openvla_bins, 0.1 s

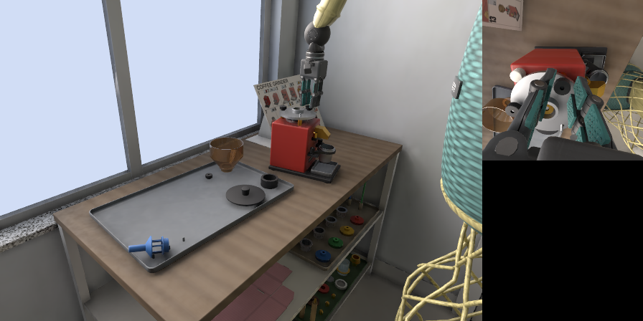R 254 -218 1182, -2 91 41, 71 30 -64, 29. Base. Camera 1327, 1 -91 -42

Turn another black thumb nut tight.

128 128 128 128 87 109 79 128 128 128
